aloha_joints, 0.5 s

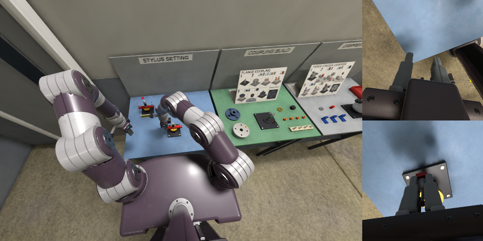R joints -33 65 23 62 0 30 129, 452 66 953, 0 -1 -100, 99 -10 0, 13. L joints 19 25 32 107 0 15 -54, 372 297 1081, 1 0 -100, -56 -83 0, 34. Torso joints 933. Base. Camera 9 -5 1792, 50 -5 -86, -11 -99 0
[0.334, 0.437, 0.565, 1.862, 0.002, 0.270, -0.934, 0.36, -0.578, 1.126, 0.410, 1.087, -0.007, 0.524, 2.256, 0.14, 0.933, 0.000, 0.000, 0.000]

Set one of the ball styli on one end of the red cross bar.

[0.334, 0.435, 0.565, 1.864, 0.002, 0.268, -0.934, 0.36, -0.577, 1.130, 0.415, 1.080, -0.007, 0.522, 2.907, 0.30, 0.933, 0.000, 0.000, 0.000]
